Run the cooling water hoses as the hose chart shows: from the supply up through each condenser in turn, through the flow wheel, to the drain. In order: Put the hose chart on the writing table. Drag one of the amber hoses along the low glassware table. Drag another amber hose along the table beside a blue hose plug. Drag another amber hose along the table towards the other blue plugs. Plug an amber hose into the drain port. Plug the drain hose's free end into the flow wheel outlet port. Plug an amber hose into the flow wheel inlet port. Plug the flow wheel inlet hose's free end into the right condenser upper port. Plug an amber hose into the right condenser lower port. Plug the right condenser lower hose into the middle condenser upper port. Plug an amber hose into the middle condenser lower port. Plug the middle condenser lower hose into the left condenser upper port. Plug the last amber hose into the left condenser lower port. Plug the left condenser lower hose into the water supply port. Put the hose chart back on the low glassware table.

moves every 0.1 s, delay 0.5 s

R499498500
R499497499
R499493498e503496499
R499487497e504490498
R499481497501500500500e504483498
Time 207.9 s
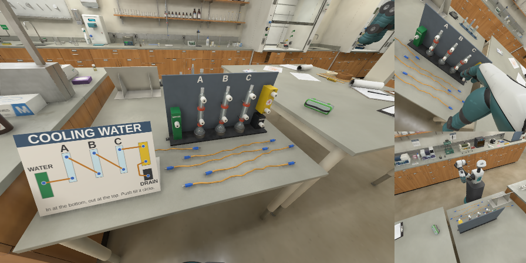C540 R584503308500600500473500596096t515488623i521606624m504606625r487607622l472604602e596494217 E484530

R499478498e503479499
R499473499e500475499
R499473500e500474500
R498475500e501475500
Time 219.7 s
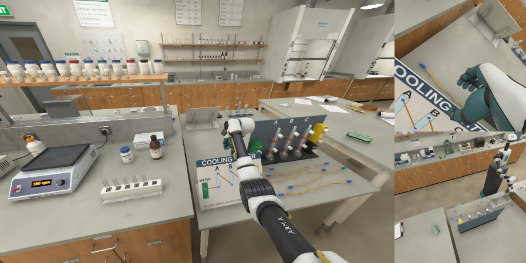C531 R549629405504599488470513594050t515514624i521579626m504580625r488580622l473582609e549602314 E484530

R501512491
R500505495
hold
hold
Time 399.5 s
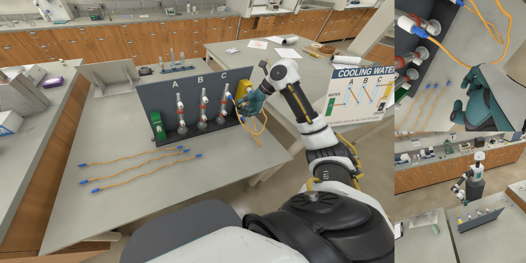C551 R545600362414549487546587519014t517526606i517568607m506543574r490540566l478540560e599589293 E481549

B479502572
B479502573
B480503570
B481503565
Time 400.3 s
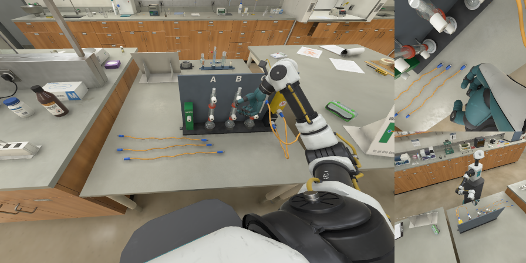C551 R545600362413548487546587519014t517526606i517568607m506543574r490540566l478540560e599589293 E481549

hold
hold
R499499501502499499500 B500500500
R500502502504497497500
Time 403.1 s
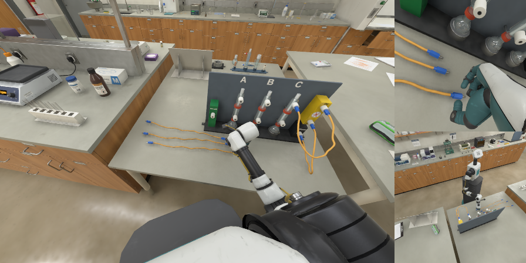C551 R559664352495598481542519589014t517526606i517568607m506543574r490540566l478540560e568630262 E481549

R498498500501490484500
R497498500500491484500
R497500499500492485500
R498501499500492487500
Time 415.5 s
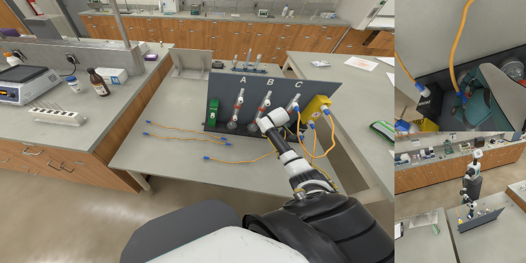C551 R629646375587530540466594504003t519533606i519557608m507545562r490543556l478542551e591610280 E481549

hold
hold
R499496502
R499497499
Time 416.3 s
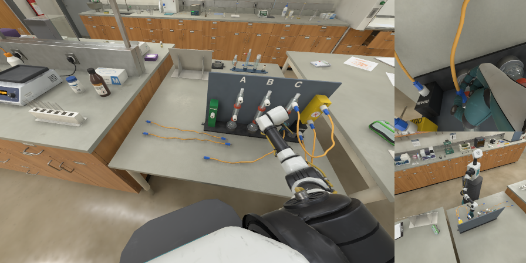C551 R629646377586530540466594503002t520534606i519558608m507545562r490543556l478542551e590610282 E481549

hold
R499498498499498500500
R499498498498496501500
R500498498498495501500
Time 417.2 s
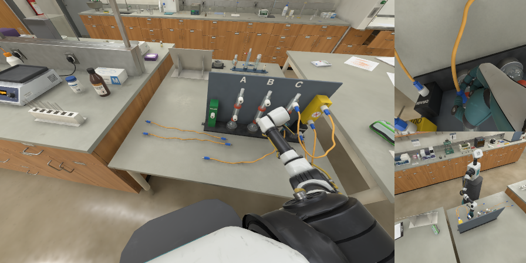C551 R629646375585531543465594501002t519534606i519557609m507545562r490543556l478542551e593609279 E481549

Rt499517489i505479484
hold
Rt498517490i504480485
hold
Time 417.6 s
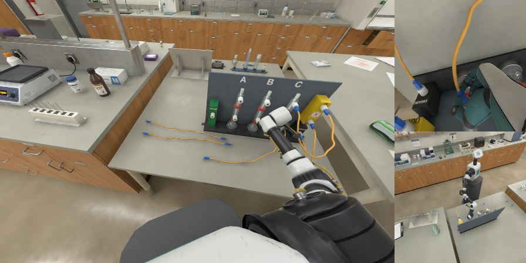C551 R630646376583532545465594498002t519534606i518558608m507545562r490543556l478542551e593608280 E481549

hold
R500493508
R500492510
R500492513
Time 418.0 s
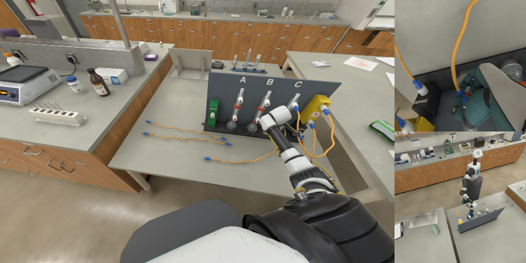C551 R630646377583533545465593497002t519534606i519558608m507545562r490543556l478542551e592608282 E481549

R500492515t501518489i504480486
R500493513
R499492511
hold
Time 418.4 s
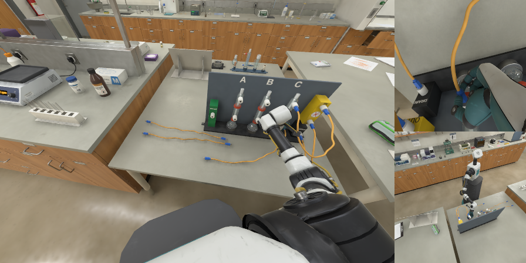C551 R630646378583533544464593497002t519534605i519558608m507545562r490543556l478542551e591608283 E481549

hold
R498495505
R497497501
R497499499
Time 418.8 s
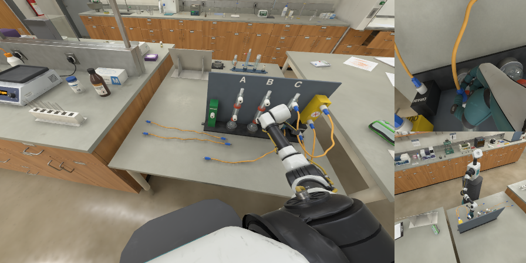C551 R630646379583533544465593496001t521535604i519559608m507545562r490543556l478542551e589609285 E481549

R497500499
R497499499
hold
hold
Rt499513493i504484490
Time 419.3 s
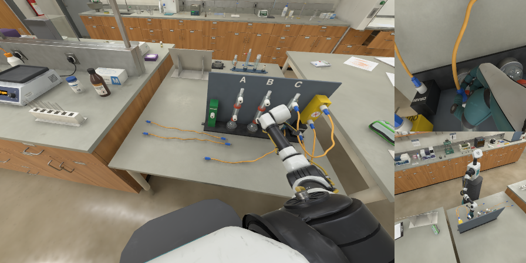C551 R630646378583532545465594497001t521535605i518558608m507545562r490543556l478542551e591609282 E481549

Rt499505498i501494497
Rt500499500i500501500
Rt500496501i499503500
R499499500t500495501i499505500
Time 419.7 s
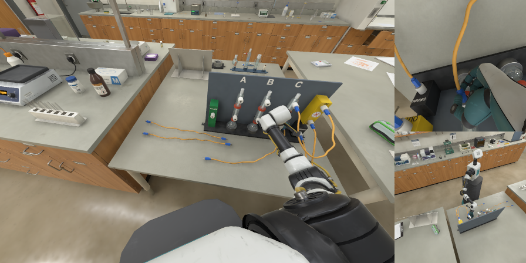C551 R630646378583532545465594498002t521535605i518558609m507545562r490543556l478542551e591609282 E481549

Rt498491502i499509499m500499505r500498503l500499503
Rt496491502i499507499m500499506r501497504
Rt497496500m500500506r500498507l501498506
R498497498t498501499m500500506l501499503
R493496494i500499500m500500506r500500503
R488494488r500500502l500500502
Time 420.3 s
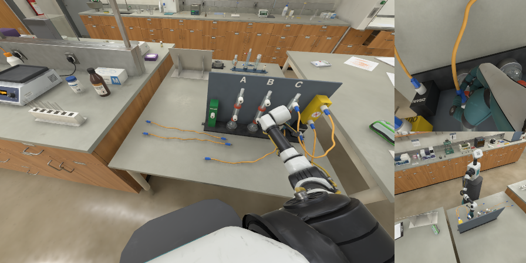C551 R630646378583532545465594498008t521530606i518562609m507545562r490543556l478542551e591609282 E481549

R481491482r500500502
R474490478r500500502
R465492477r500500502l501500502
R459494479
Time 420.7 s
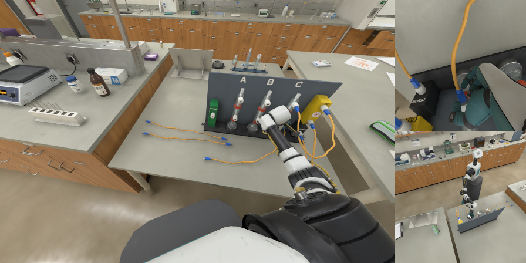C551 R629646377583532545465594498015t518526606i517568608m507544572r490541563l478540556e592609281 E481549

R459496482
R464498486
R472499490
R480499493
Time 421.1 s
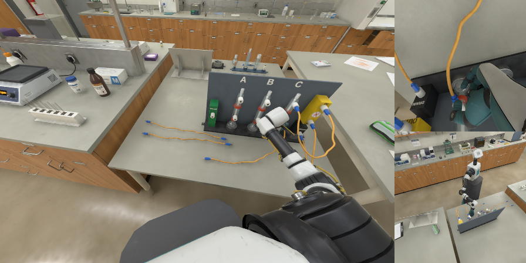C551 R620643370583532545465594498014t518526606i517567608m507544574r490540565l478539558e595609274 E481549

R489498496
hold
hold
hold
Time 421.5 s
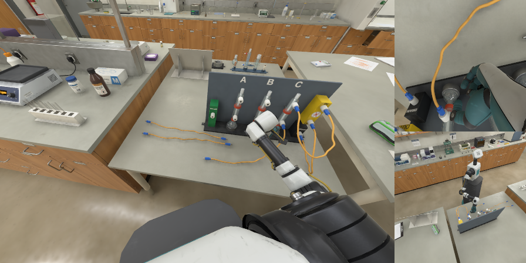C551 R604643363583532545465594498014t518526606i517567608m507544574r490540566l479539559e589617270 E481549

R499499499 B501503495
B505512482
B510524464
B514534449
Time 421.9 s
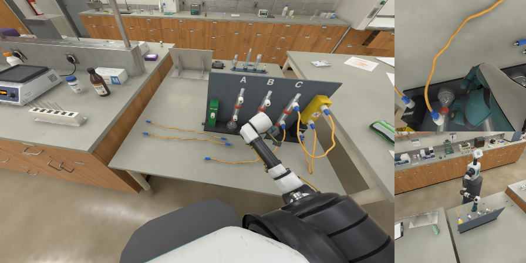C551 R601642362583532545465594498014t518526606i517567608m507544574r490540566l479539559e586618270 E481549

B517539442
B517539442
B514533450
R504502502 B510524464
B504510484
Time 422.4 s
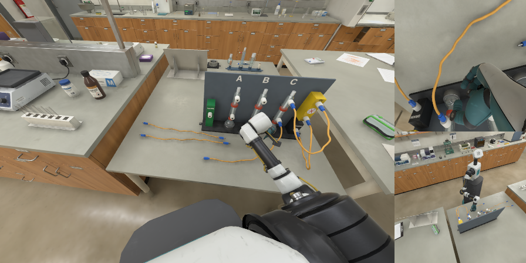C551 R600643361583533545465593498014t518526606i517567608m507544574r490540566l479539559e582619268 E481549

hold
hold
hold
hold
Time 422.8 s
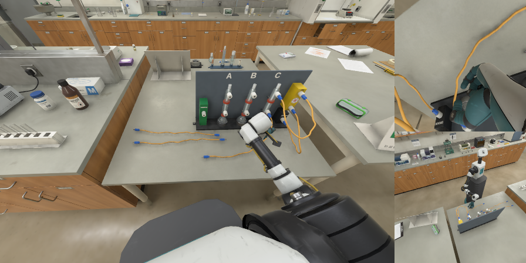C551 R602642362583532545465594498014t518526606i517567608m507544574r490540566l479539559e588618270 E481549

hold
hold
hold
hold
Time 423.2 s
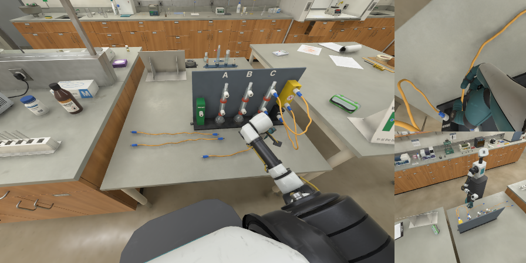C551 R601643362583533545464593498014t518526606i517567608m507544574r490540566l479539559e586618270 E481549

hold
hold
R496493499501501502500
R492490498502503504500
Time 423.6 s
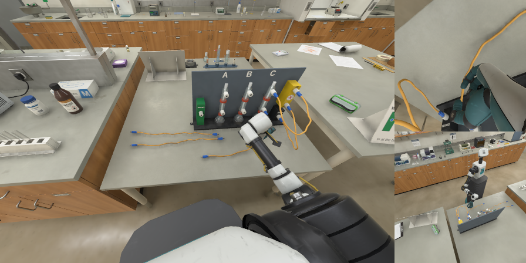C551 R601643362583532545465594498014t518526606i517567608m507544574r490540566l479539559e586619270 E481549

R488494497503506507500
R484501496504508510500
R481506495504510513500
R478509495505511514500
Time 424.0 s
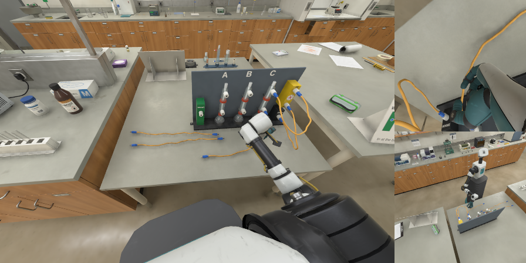C551 R601642362583533545464593498014t518526606i517567608m507544574r490540566l479539559e587618270 E481549

R476512495505512514500
R475513494504512514500
R475513494504512515500
R475512494504512515500
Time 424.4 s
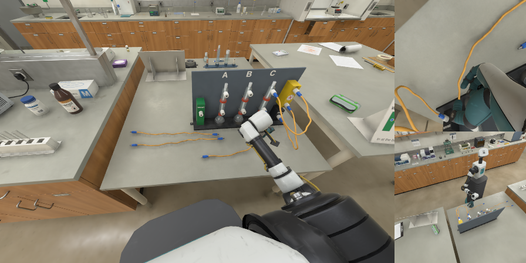C551 R596642360583540539454589506014t518526606i517567608m507544574r490540566l479539559e586618271 E481549

R475513494503512515500
R474513494502512514500
R475511494502513514500
R474510494502513514500
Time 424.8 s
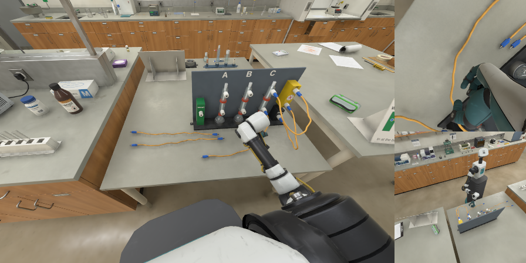C551 R586648358579555528439577521014t518526606i517567608m507544574r490540566l479539559e583621269 E481549

R475509495502513514500
R474509495502513514500
R474508495502513514500
R475507495502512514500
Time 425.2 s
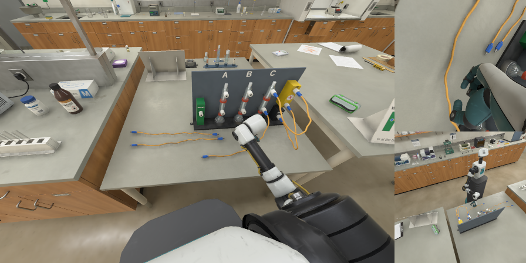C551 R575655355570570517430561535014t518526606i517567608m507544574r490540566l479539559e580623268 E481549

R475506495501512514500
R476505496501513514500
R476505496501513514500
R476504496500513514500
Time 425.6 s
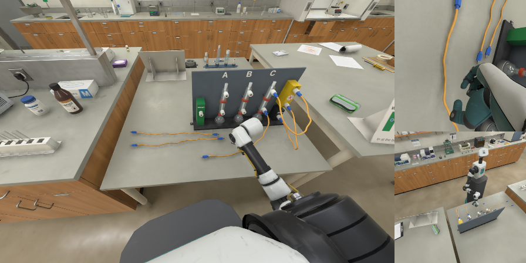C551 R564660353556582507427545551014t518526606i517567608m507544574r490540566l479539559e576626265 E481549

R477503496500513515500
R477502497500513515500
R478502496500513514500
R478501496500513514500
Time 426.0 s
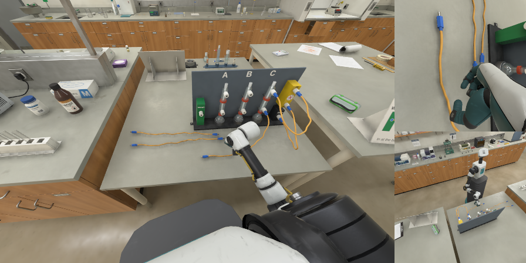C551 R554663351539592500430530565014t518526606i517567608m507544574r490540566l479539559e574628263 E481549

R479499497499513514500
R479499497499513514500
R480499497499513514500
R481498497498513514500
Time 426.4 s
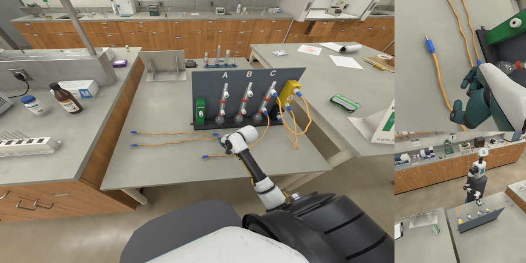C551 R543665349518598494439516578014t518526606i517567608m507544574r490540566l479539559e572629259 E481549

R481497498498512515500
R481498498498512515500
R481499497498512514500
R482499498497512514500
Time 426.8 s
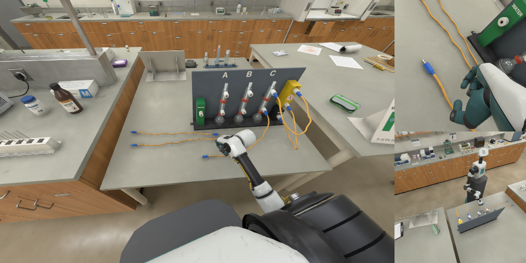C551 R534665348496600491453506588014t518526606i517567608m507544574r490540566l479539559e571630256 E481549

R483500498497511513500
R486503498498509512500
R488506498498507509500
R491508498499505505500
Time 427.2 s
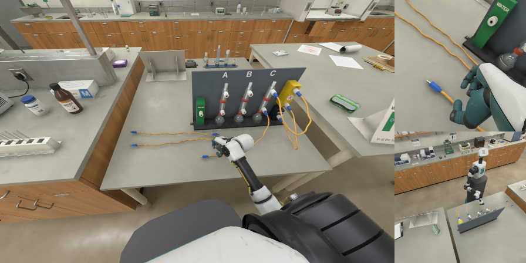C551 R526665347473596491469500595014t518526606i517567608m507544574r490540566l479539559e568631252 E481549

R494506499499503503500
hold
hold
hold
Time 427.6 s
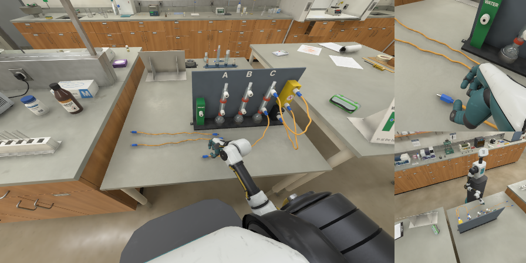C551 R519666346455589493483500599014t518526606i517567608m507544574r490540566l479539559e565633248 E481549

R497507500500499499500
R495515499500498499500
R493522499
R492523499501499500500
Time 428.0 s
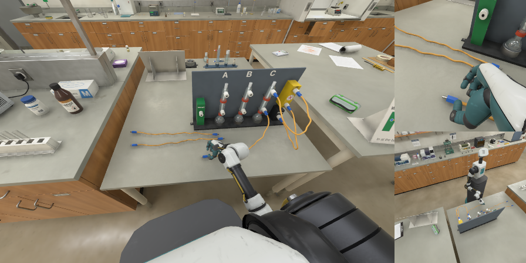C551 R517668346451587493487500599014t518526606i517567608m507544574r490540566l479539559e564633248 E481549

R494519499
R496512499
R498505499500500500500
hold
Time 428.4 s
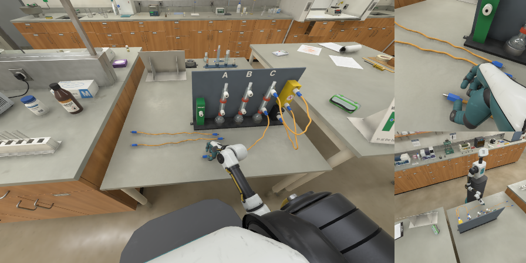C551 R515675346452588492485501599014t518526606i517567608m507544574r490540566l479539559e561634247 E481549

R499501499t499500500i500501500
hold
hold
Rt500505500i501496500
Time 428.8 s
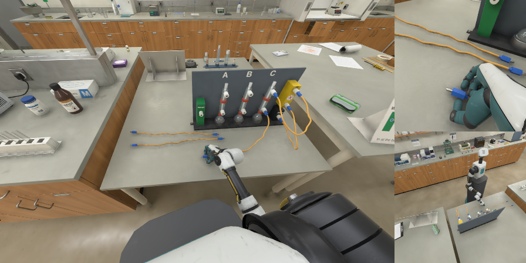C551 R514679346452587493484500599014t518526606i517567608m507544574r490540566l479539559e558635247 E481549

hold
Ri500495500
Ri500495500
Rt499498500
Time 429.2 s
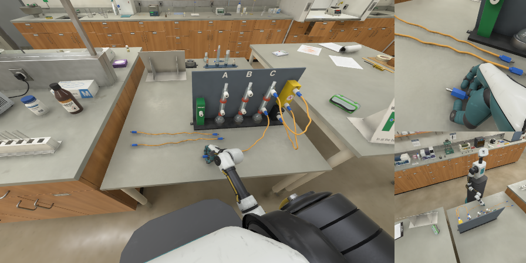C551 R514679346452588493484500599014t518527606i517567607m507544574r490540566l479539559e558635247 E481549

Rt499497500i500496500
Ri500495500
hold
Rt500503500i500498499
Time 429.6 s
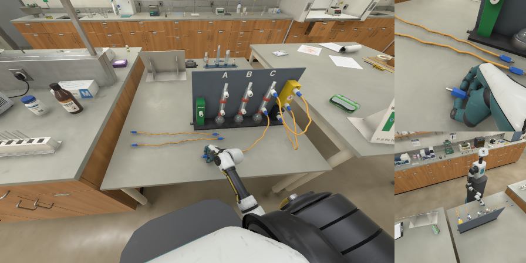C551 R514679346452588493484500599007t518531606i518562607m507544574r490540566l479539559e558635247 E481549

Rt501512496i502491494m500500498r500500498l500500498
Rt502520491i504484489m500500497r500500497
Rt502521489i504481488l501500497
R499497499t502520490m500500497r500500497
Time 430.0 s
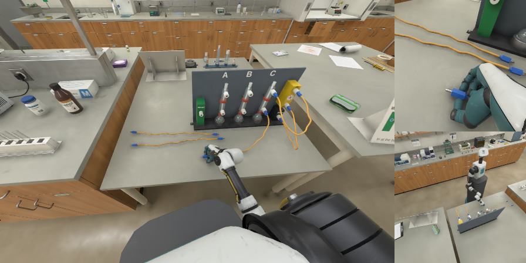C551 R514679346452588493484500599008t518528606i518558608m507544574r490540566l479539559e558635247 E481549

R499492499m500500497r500500497l501501498
R499485500t502518491i504482489m500500497l500500498
R499478500t501513494i503485492m500500497r500500497l500500498
R499476500t500508496i502489494m500500497l500500498
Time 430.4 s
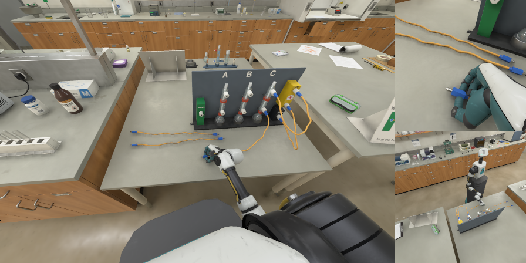C551 R514680346452588492484500599002t518533605i519557607m507544571r490540563l479539557e558635247 E481549

R499479500i502489494m500500497r500501497l500501498
R499485500t500508496m500500497r500501497l500501498
Rm500500497l500501498
hold
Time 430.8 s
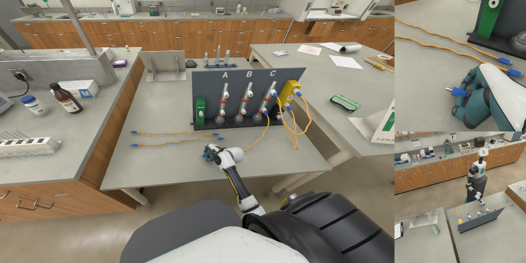C551 R514673346452587492484500599002t518534605i518558609m507544567r490540560l479540554e559634247 E481549

Rm500501499r500501499l500501499
hold
hold
Rr499502499
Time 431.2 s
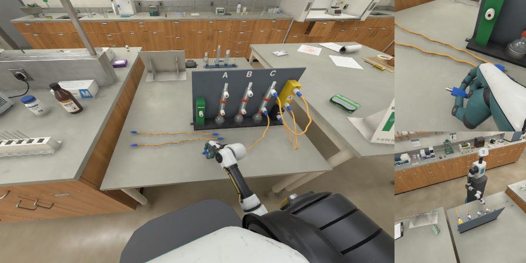C551 R514669346452588492484500599002t518534605i518558609m507544564r490541557l479541552e560634247 E481549

R500494501499501500500
R501486503498502501500
R504481507495504501500
R508481513492507502500
R512483518490510503500
R515486520488512503500
R516486521487513503500
